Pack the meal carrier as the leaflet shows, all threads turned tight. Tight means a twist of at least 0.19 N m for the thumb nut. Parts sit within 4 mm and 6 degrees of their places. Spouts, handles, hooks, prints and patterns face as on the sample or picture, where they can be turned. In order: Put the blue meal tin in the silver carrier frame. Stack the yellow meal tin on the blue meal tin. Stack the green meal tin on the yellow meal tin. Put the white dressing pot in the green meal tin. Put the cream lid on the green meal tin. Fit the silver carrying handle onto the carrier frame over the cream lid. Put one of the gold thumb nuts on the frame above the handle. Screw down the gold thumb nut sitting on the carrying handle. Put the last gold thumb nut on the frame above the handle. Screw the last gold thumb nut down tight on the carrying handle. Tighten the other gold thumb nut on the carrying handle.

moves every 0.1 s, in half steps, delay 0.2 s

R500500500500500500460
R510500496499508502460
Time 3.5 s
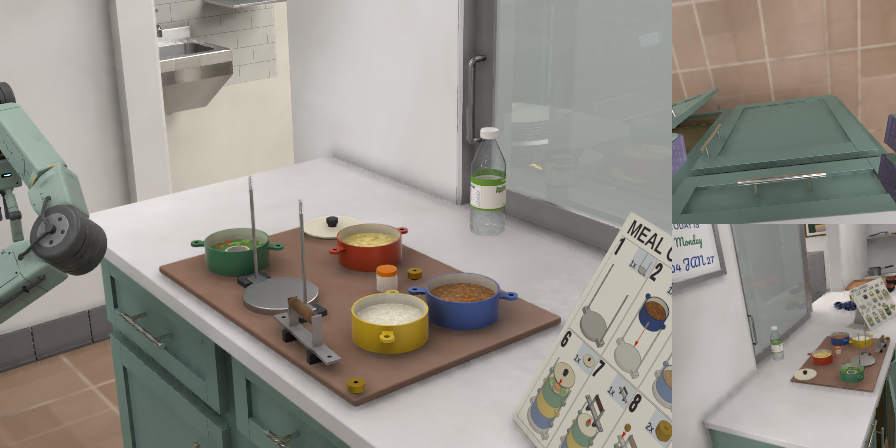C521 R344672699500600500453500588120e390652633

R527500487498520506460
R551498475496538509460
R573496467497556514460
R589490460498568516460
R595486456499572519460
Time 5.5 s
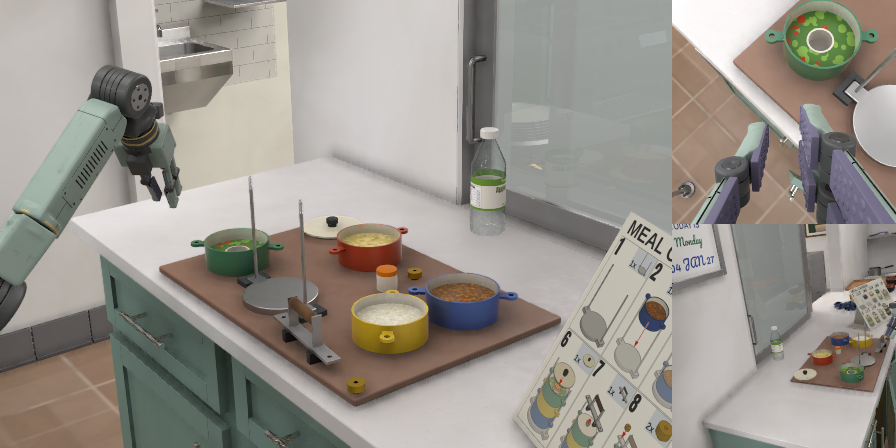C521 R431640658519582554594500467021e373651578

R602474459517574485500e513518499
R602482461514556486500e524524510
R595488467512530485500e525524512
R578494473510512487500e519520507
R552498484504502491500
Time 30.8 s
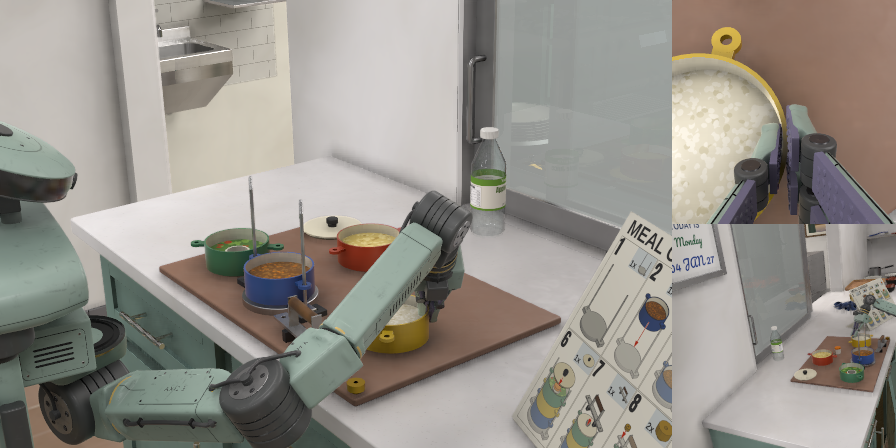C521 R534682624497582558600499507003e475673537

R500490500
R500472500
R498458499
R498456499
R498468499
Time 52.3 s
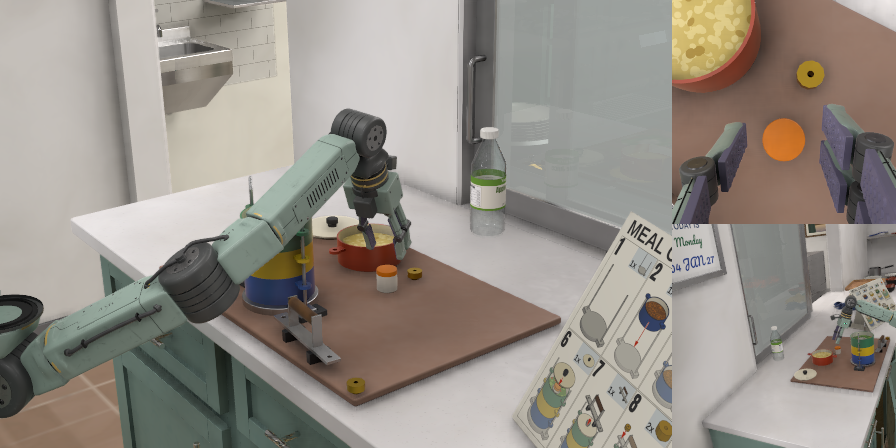C521 R520672672518592534589499454051e447657598

R500534500500500500500
R500530500
R500524500
R500514500
hold
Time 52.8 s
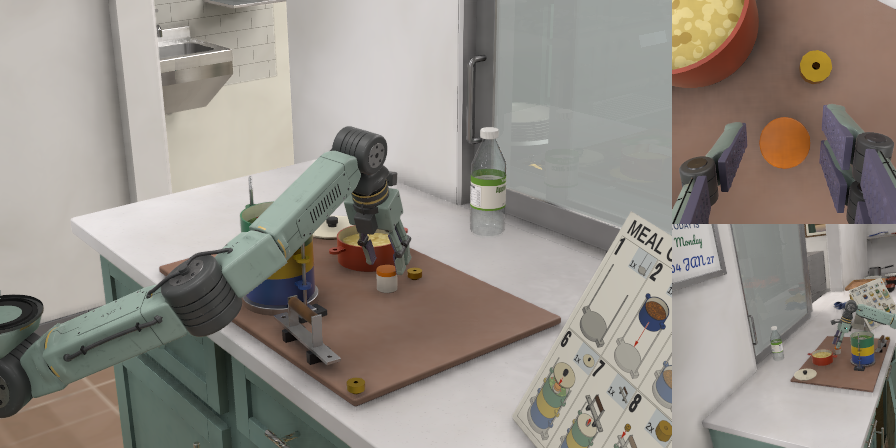C521 R520681672518592535589500454051e448661593

hold
R500500500500500500480
hold
hold
hold
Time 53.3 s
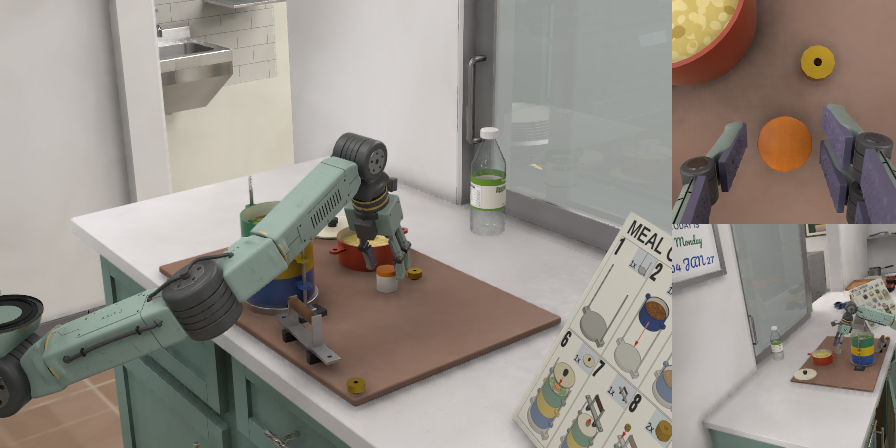C521 R520682672518592535589500454046e449662593

hold
hold
R500496500
R500482500500500500494
R500464500
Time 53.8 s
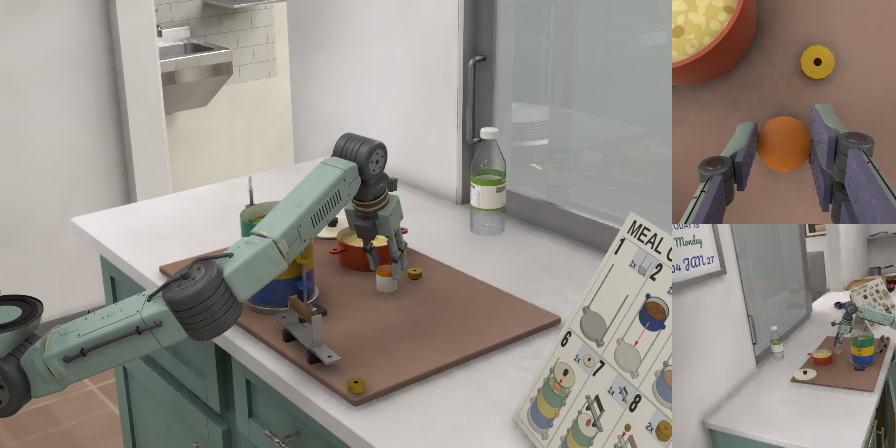C521 R520682672518592535589500454036e449662593

R500460500
R500466500
R500480500
hold
hold
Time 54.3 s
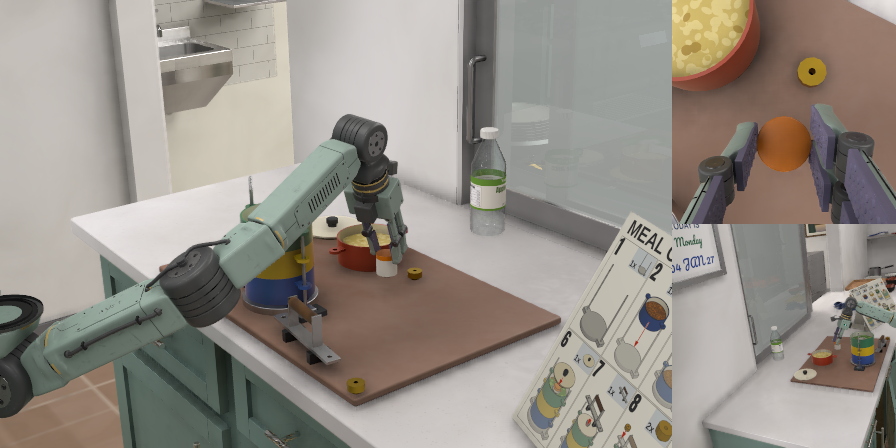C521 R520674672518592535589500454035e447658598

hold
R500500500
R498498500
R490488500
R480474500
R469452501
R463432501
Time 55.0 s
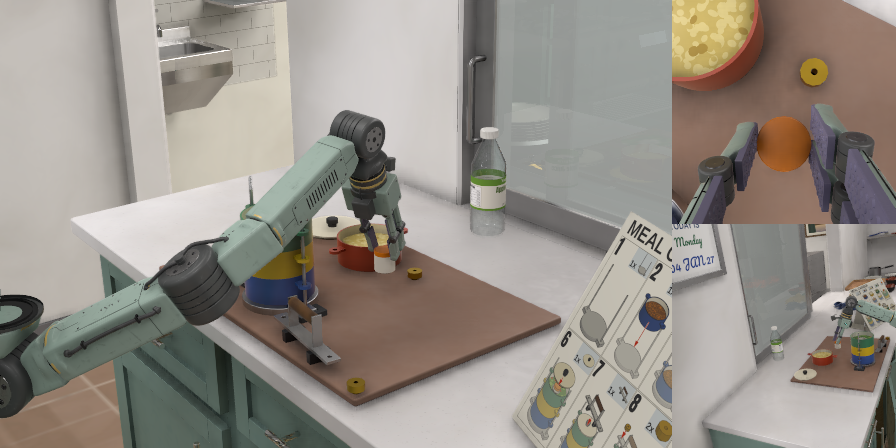C521 R517671671518592535589500454035e446656597

R457420502e485468516
R451418501e487472516
R446422496e480468509
R438426495e476466500
R430434491e480474488
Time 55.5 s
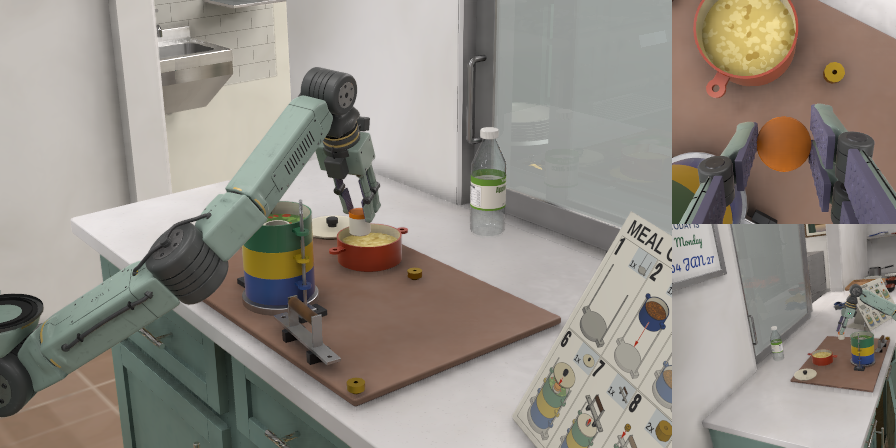C521 R505651671518592535589500454035e442647599

R423446488e487486479
R417468485e491496460
R414490480e490502445
R420512480
R431530479
